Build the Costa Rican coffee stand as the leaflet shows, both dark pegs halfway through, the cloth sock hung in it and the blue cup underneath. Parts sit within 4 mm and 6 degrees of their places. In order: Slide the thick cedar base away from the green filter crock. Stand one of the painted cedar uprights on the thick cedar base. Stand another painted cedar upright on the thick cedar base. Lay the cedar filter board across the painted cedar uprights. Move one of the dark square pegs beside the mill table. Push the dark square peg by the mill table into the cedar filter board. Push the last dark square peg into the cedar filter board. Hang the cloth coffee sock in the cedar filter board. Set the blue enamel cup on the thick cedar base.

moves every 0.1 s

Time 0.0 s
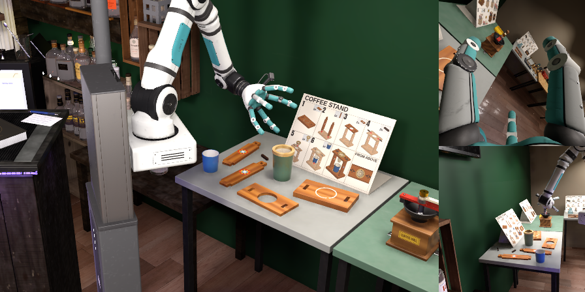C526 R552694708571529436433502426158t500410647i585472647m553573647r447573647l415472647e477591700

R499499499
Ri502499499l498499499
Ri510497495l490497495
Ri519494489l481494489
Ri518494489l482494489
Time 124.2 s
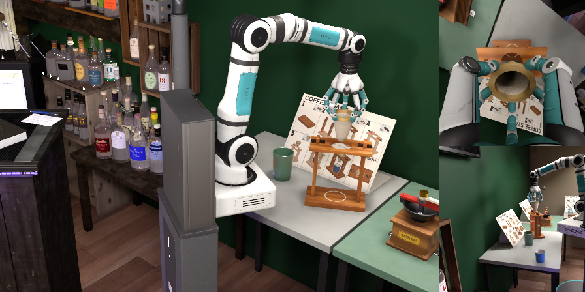C526 R609696708500600500459501591083t500452646i546485646m529540646r471540646l454485647e523612657

R501537499
R500538499
R499537499
R499534499
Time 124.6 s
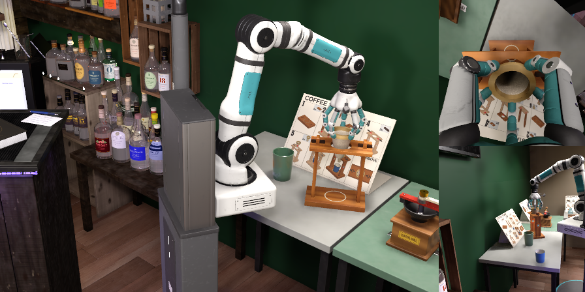C526 R610713708499600500459500591083t500452646i546485646m529540646r471540646l454485647e528613660

R499525499m493489497r509490497l512505497
R499516498
R499511498
R500509498
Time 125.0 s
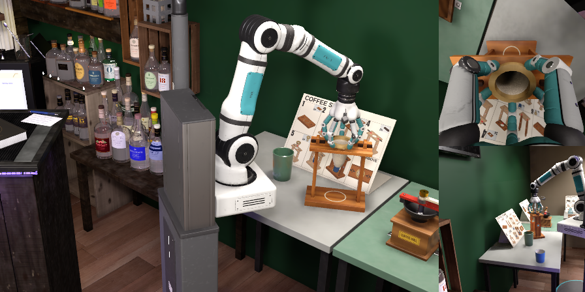C526 R610720708499600500458500591083t500452646i547485646m530540646r472541646l454486646e530613661

R500505499
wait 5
R500499499
Ri488505497m491490498r507490498l512503498
hold
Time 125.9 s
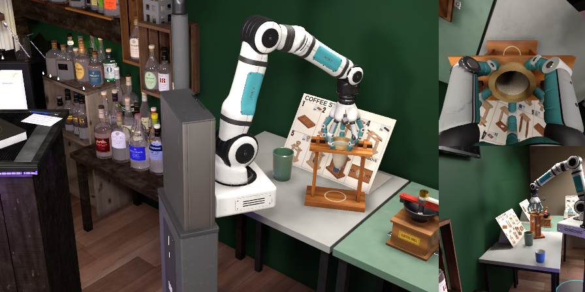C526 R610721708500600500458500591083t500452646i547485646m530540646r472541646l454485646e531613662

hold
Rt500505499i492503499m495493499r505494499l507502499
Rt500501500i499500500m499499500r501499500l501501500
Rt500499500i501500500m501500500r500501500l499500500
Ri501500500m501500500
Rt500499500i501500500m501500500l499500500
Rt500499500i501499500m501501500r500501500l499500500
Rt500496500i504498500m502503500r498503500l496499500
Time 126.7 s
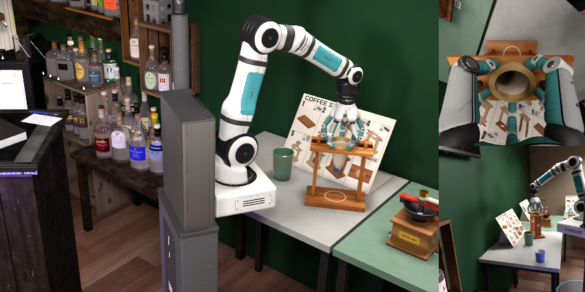C526 R610721708500600500459500591087t500450647i549484647m532542647r470542646l452485646e531613662

Rt500494500i506498500m503505500r496505500l493498500
Rm502504500r497503500l492497500
Ri502499500m500502500r498501500l493498500
R499496498m499500500l495498500
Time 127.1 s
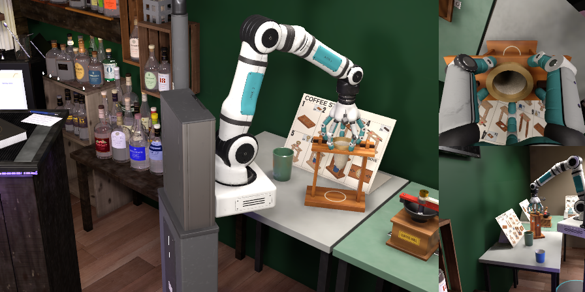C526 R610721708500600500459500591096t500444647i554482647m533546647r467546646l445482646e531613662

R499486498
R499475498i500501500l501500500
R499465499l503501500
R499466499
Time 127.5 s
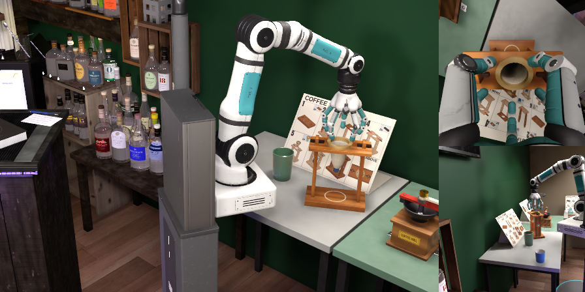C526 R610709708500600500459500591096t500444647i554483647m533546647r467545646l445482646e527612660

R499480499
hold
hold
hold
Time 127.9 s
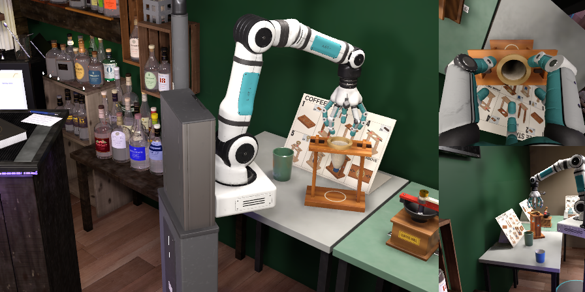C526 R610706708500600500458500591096t500444647i554483647m533546647r467545646l446482646e526612659

hold
hold
hold
hold
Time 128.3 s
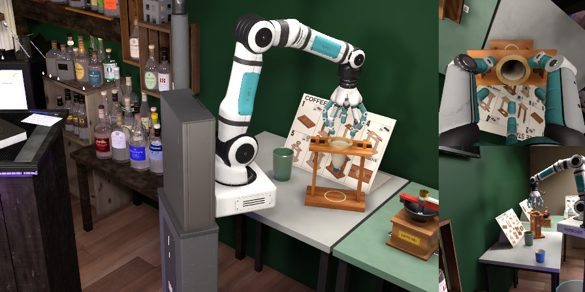C526 R609706708499600500458500591096t500444647i554483647m533546647r467545646l446482646e526612659

hold
hold
hold
hold
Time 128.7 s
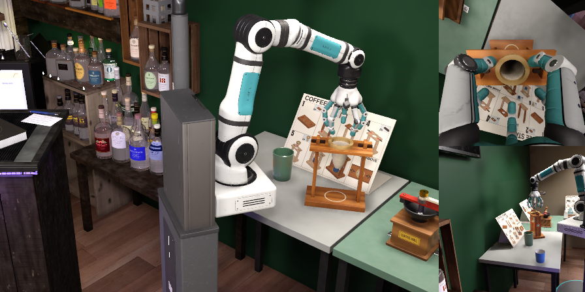C526 R609706708499600500458500591096t500444647i554483647m533546647r467545646l446482646e526612659

hold
R491494514504501496500t500502500i498500500m499498500r501498500l502501500
R481490531507501492500t500505500i495501500m497496500r503496500l505502500
R472496541510502492500m497496500
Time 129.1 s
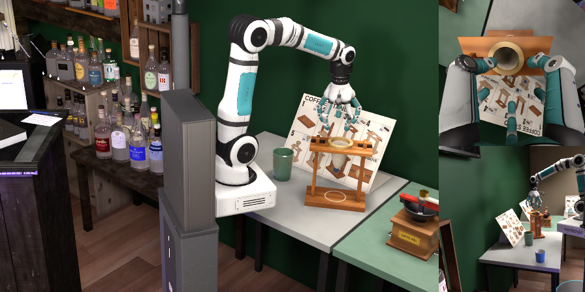C526 R604704718507600507459496591091t500447647i551483647m531544647r469543646l449484646e522612657

R467507545512504494500t500505499i493502499m496494499r504494499l507502499
R463514544513505497500t500515497i480507496m487482496r513483496l520506496
R459517541513506500500t500503500i496501500m498497500r502497500l504501500
R457520537512507503500t500496501i504499501m503504501r497504501l496499501
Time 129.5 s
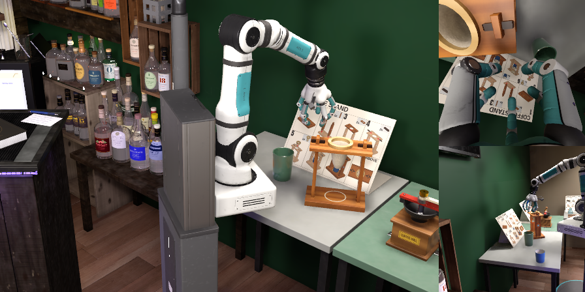C526 R588711737511597524467481592069t500456646i540487645m524534645r476534645l460487645e516611654

R455522533511508506500l490497502
R453525528510510510500
R451528523508511513500
R451531517505512515500
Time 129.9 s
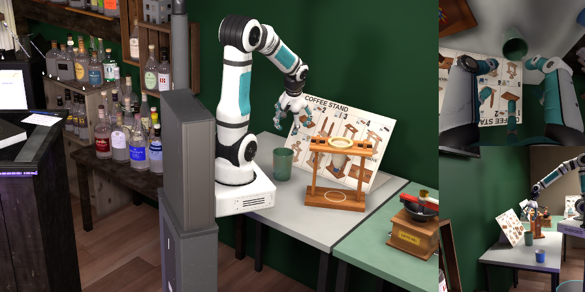C526 R566722749502594534485467593086t500449647i548485647m530541647r470541646l452484646e516611655

R451533513502514518500
R451534508499515520500
R451535505497515522500
R453534502495515524500
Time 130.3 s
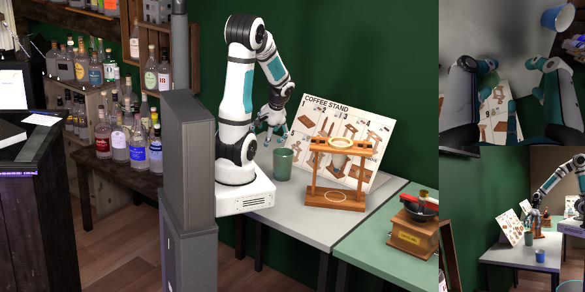C526 R547735753485593533512468594086t500449647i548485647m530541647r470541646l452484646e520612662

R456532500493515525500
R458528499492515525500
R460525500492514525500
R463522503492514526500
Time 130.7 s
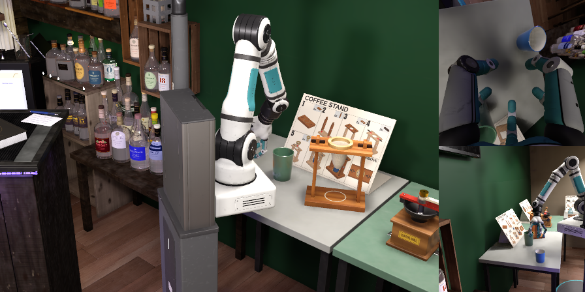C526 R528748753459587528541490591086t500449647i548485647m530541647r470541646l452484646e525615676

R465520506493513527500
R466519510495513527500
R467518514496513526500
R471518515498510519500
